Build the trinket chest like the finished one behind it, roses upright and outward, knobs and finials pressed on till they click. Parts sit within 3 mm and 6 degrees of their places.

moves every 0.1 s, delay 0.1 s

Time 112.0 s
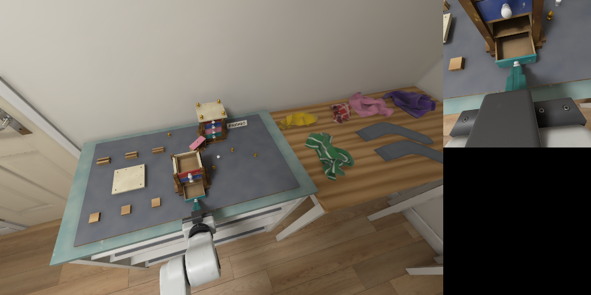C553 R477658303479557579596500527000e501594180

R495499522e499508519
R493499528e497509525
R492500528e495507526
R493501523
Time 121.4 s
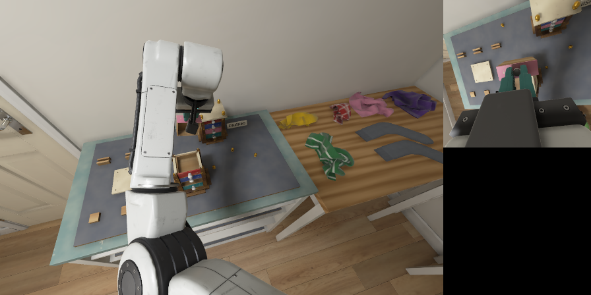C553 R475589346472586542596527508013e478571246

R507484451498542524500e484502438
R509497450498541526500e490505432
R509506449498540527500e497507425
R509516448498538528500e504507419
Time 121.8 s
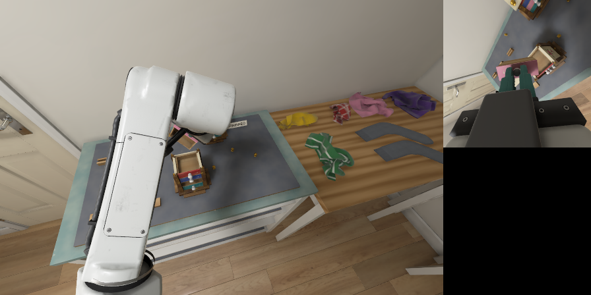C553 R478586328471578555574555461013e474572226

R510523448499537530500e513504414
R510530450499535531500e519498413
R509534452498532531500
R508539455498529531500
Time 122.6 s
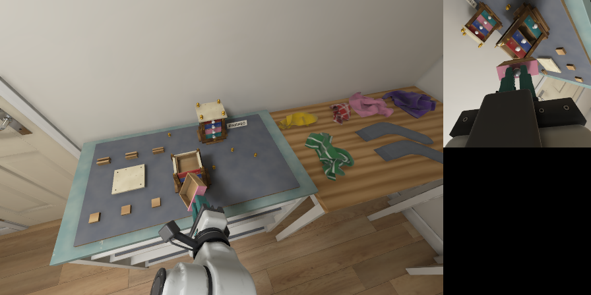C553 R485618288472552581448562442013e491565160

R501555480499522536500
R496555496500521537500
R491552511500519536500
R488538525500514529500
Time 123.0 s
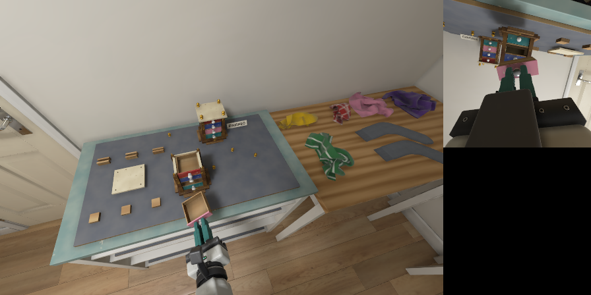C553 R484639284474539588412528462013e499572157

R487523532499509521500
R488510529499505513500
R491504520500502507500
R496500510501501503500
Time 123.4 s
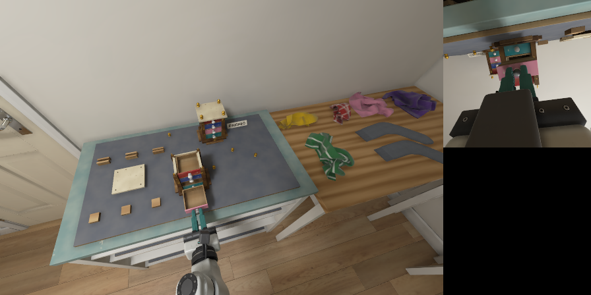C553 R479648296476532591403501474013e500586169

hold
hold
R500500500
R500500501
R499500504
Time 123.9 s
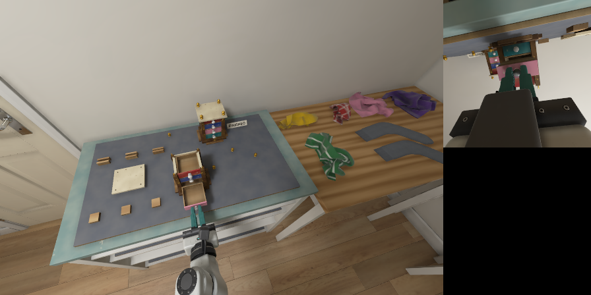C553 R478648297476532592403500474013e500587170

R499500507500499501500
R498502510
R498502511
R497503512
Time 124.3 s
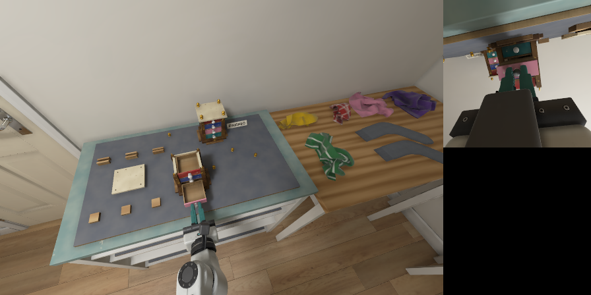C553 R477649301475531592404500474013e499588174

R497504511
R498502507
hold
hold
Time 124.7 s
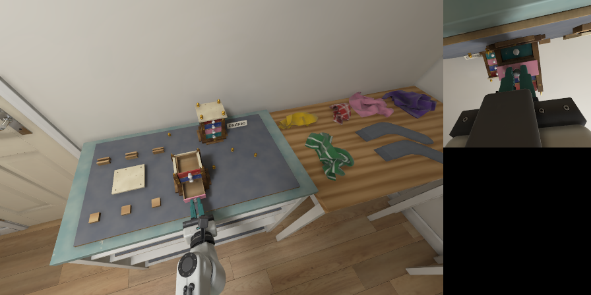C553 R477650304475531592404500474013e498589177

R500500499
R500500501
R497499510e496502510
R494499521e490502520
R493499529e486502527
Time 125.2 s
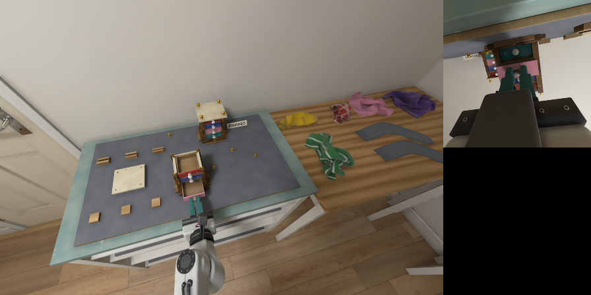C553 R476650307475531592404500474013e498590178

R492500532e486503530
R493500526e490502525
R495500518500500500512e494501518
R498499509e497500509
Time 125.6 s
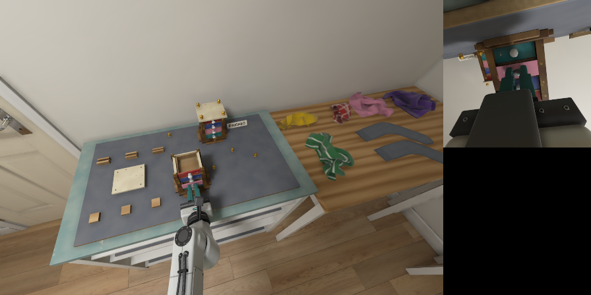C553 R473650319475531592403500474013e492591190

Re498500503
R500500500
hold
hold
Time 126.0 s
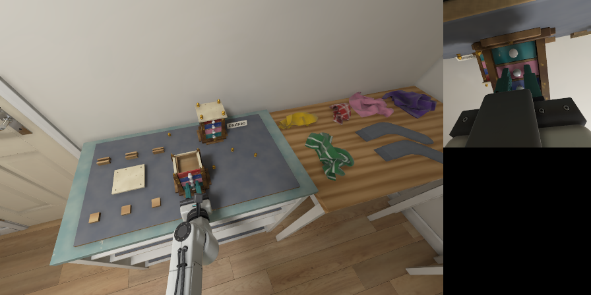C553 R472650320475531592403500474025e491591192

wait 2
R503499488
R507499476
R507500471
R507500474
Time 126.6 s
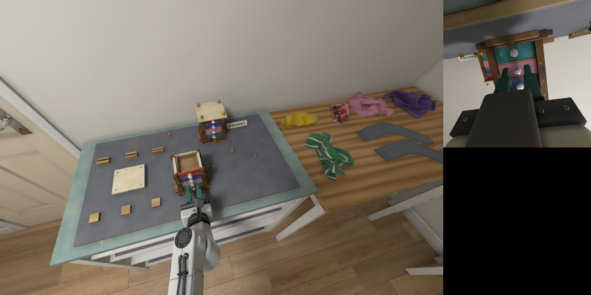C553 R473650315475531592404499474025e493590187

R506500477
R505500481
R503500489
hold
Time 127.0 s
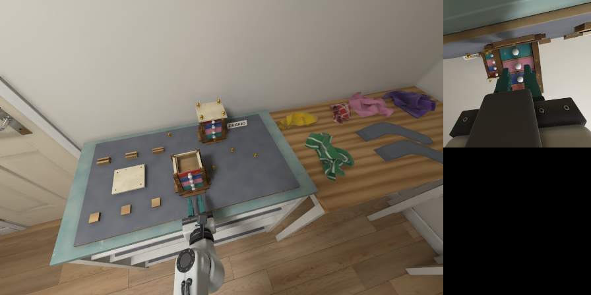C553 R476650305475531592404500474025e498590178

hold
hold
B501502500
B502506500
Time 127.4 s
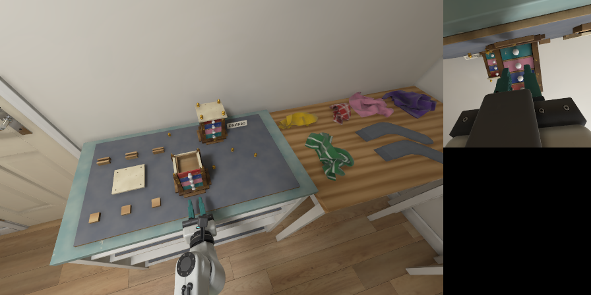C553 R476650305475531592403500474025e498589177

B505513500
B508521500
B511528501
B513534501
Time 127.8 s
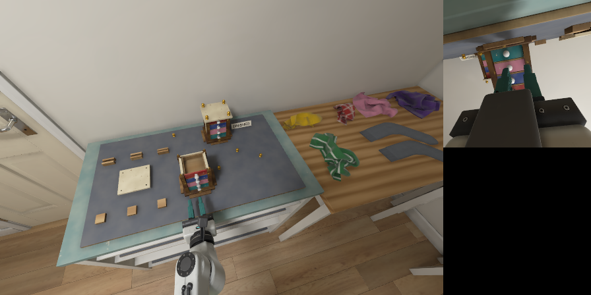C553 R476650305475531592404500474025e498589177

B515539500
B517545500
B519550501
B521554501
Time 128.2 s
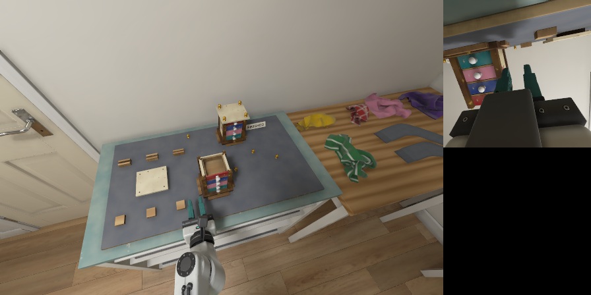C553 R476650305475531592403500474025e501589177

B523558501
B524562501
B524564501
B525565500
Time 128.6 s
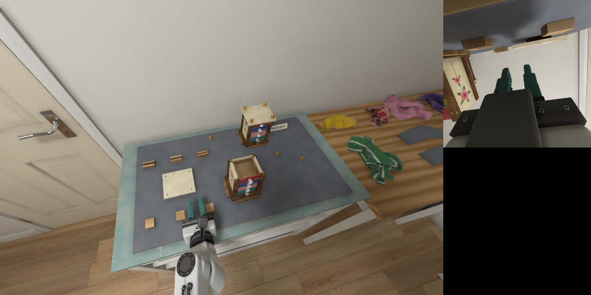C553 R476650305475531592403500474025e498589177

B526565500
B526566501
B525565501
B524563501
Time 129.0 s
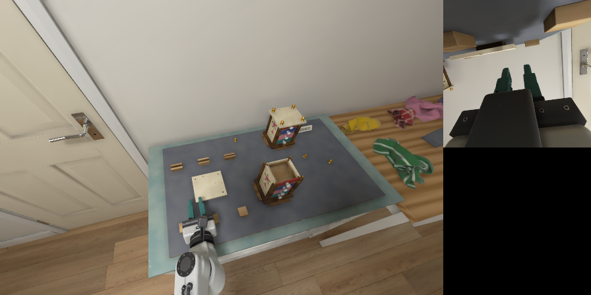C553 R476650305475531592403500474025e502589177

B523561501
B522558501
B521554501
B519550501
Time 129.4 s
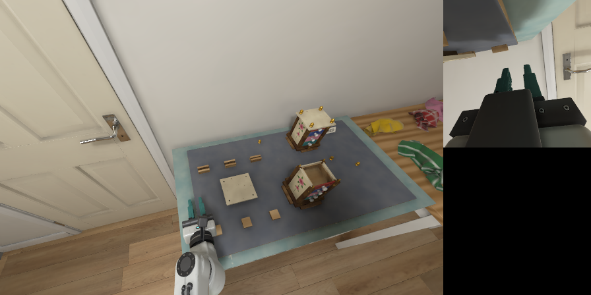C553 R476650305475531592403500474025e501589177

B517545500
B515539500
B513533501
B510527501
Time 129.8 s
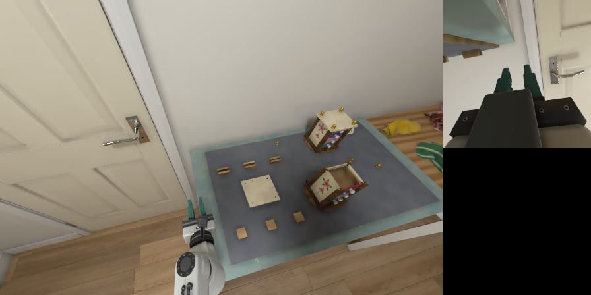C553 R476650305475531592403500474025e500589177

B508520500
B505513500
hold
hold
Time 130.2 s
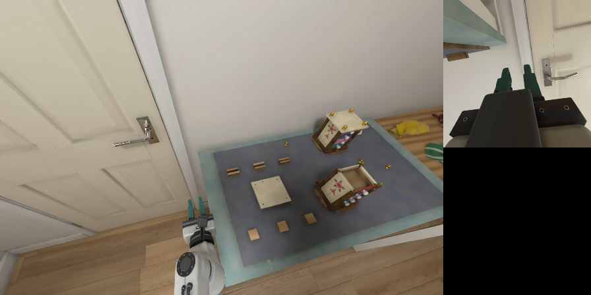C553 R476650304475531592403500474025e498589177

hold
hold
hold
hold
R512499503500505493537
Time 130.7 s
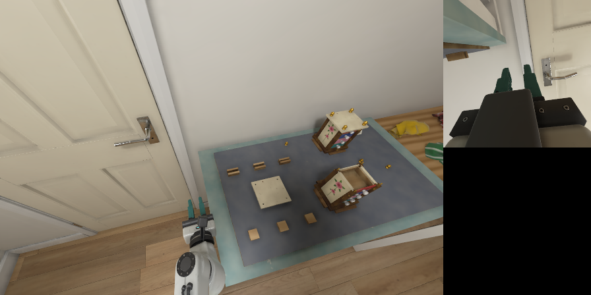C553 R476650305475531592403500474025e498589177

R526499506500510486500
R541499510499516478500
R551498513497520471500
R556498513493523466500
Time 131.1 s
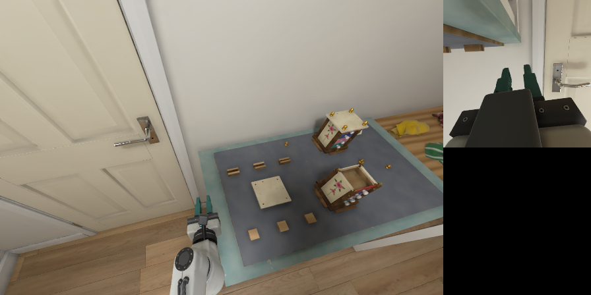C553 R486650307494535594403518487028e489583181

R558499512490525464500
R556499511487525465500
R552500510484525466500
R548501508481526468500
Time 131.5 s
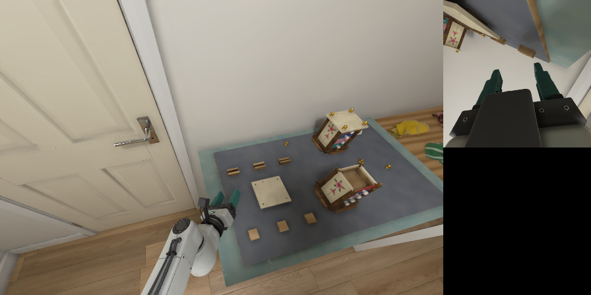C553 R510649312544537582424564512062e472569204

R544502506478526471500
R536503503478524475500
R527504501479522479500
R517505499482518485500
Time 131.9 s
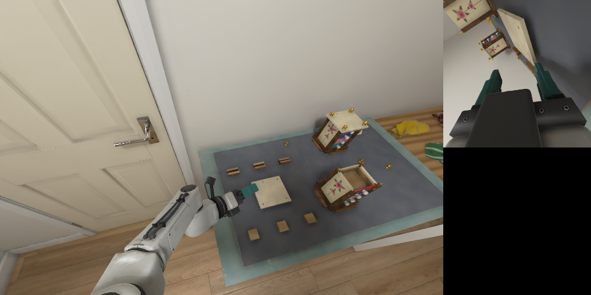C553 R530650315586527544467594506062e474567243

R509504498487514490500
R503502498493508494500
hold
hold
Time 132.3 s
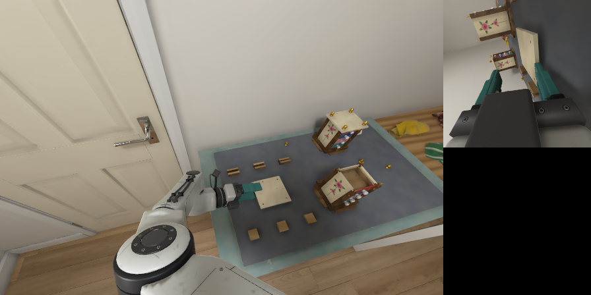C553 R533652315595521524480598494062e480570252

hold
R500506499
R500511498e507507505
R504510499500501500500e507506506
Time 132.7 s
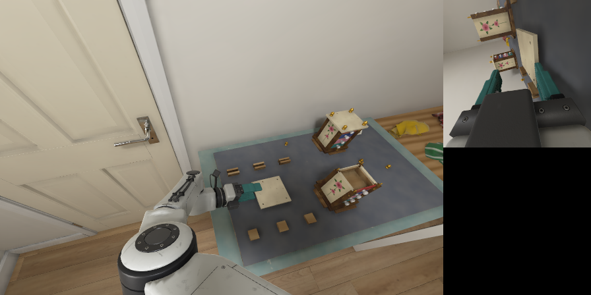C553 R533654314595521524480598495062e481572253

R507505501
R509501502
R509500502500500500460
R506500501500500500460
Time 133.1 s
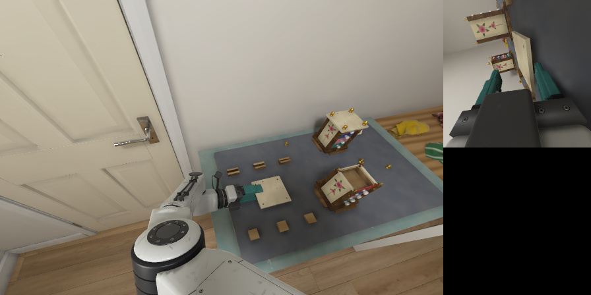C553 R535655315595521523480598495062e482573254

R503500500500500500460
hold
R501500500500500500460
R500499500500500500460
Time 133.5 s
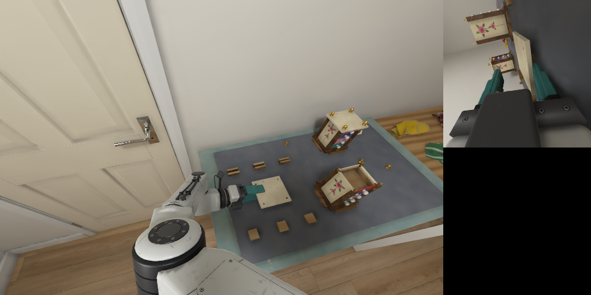C553 R537656315595521523480598495050e483573255

R500499500500500500460
R500500500500500500467
hold
hold
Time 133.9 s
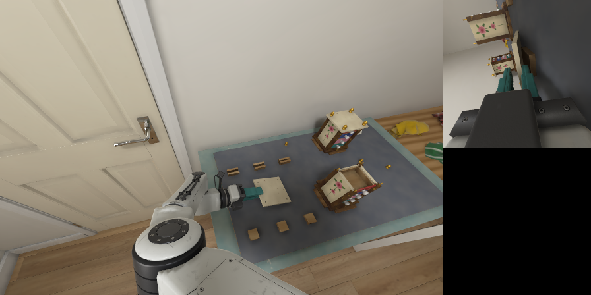C553 R537656315595521523480598495014e483573255

R500499500
hold
hold
hold
R501490494
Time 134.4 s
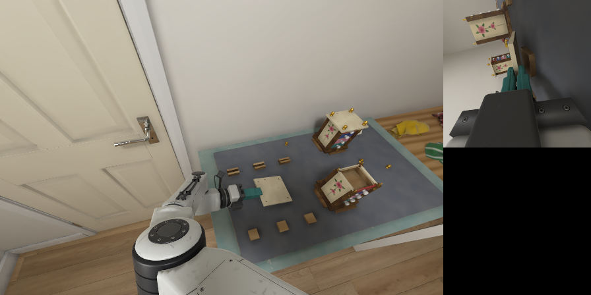C553 R537656315595521523480598495007e483573255

R504481485
R508480468
R512486451e477486459
R514491442e481491453
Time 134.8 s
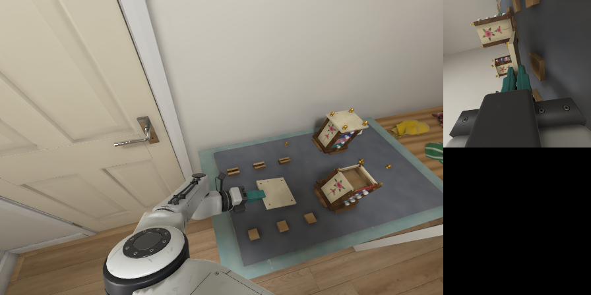C553 R539649305595521523479598495007e474565243

R514494442e486493457
R513496449e490494466
R511498459e493494475
R506499477
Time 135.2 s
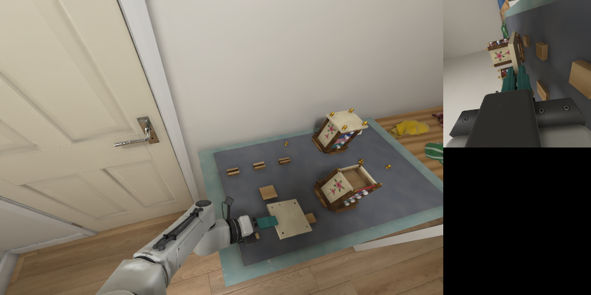C553 R544647284595521524480598495007e470563230

R502499492
hold
hold
hold
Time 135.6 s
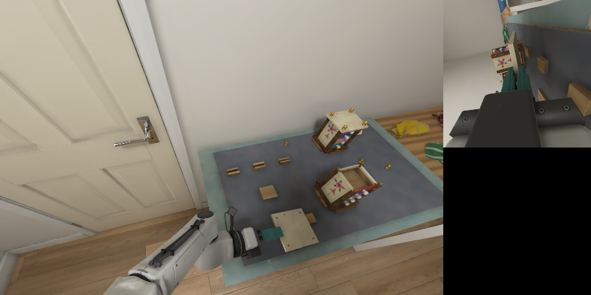C553 R546647278595521523480598495007e469562227

B497494500
B491484499
B486474498
B482466497
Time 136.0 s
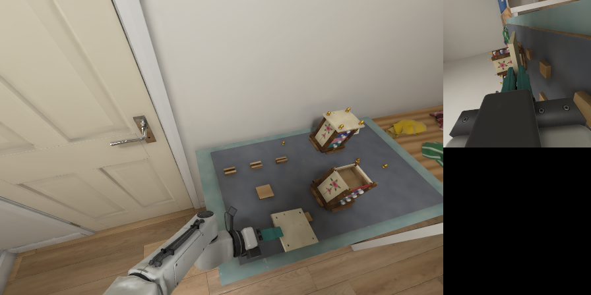C553 R546647279595521523480598495007e469562227

B479462497
B479461497
B480464497
B484470498
